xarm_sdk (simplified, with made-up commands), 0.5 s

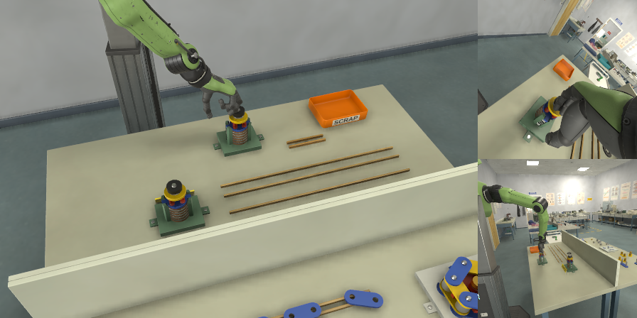R 198 -435 938, -3 -8 -100, 95 30 -5, 44, tips 15 14 125, 23 74 125, 5 72 123, -10 40 66. Base. Camera 198 -1404 1749, 4 69 -72, 100 -6 -1
arm.set_servo_cartesian([197.6, -435.1, 938.1, -177.1, 4.1, 108.0])
arm.set_gripper_position(390)
arm.move_thumb(15.0, 14.0, 124.6)
arm.move_index(23.2, 74.3, 125.0)
arm.move_middle(4.8, 71.9, 123.1)
arm.move_ring(-10.0, 40.3, 65.7)
base.move(0.0, 0.0, 0.0)

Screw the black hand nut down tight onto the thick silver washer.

arm.set_servo_cartesian([212.6, -400.7, 938.1, -178.3, 7.8, 107.7])
arm.set_gripper_position(481)
arm.move_thumb(15.0, 14.1, 124.6)
arm.move_index(24.3, 80.4, 125.2)
arm.move_middle(7.5, 87.2, 126.8)
arm.move_ring(-10.0, 40.7, 65.4)
base.move(0.1, 0.0, 0.1)
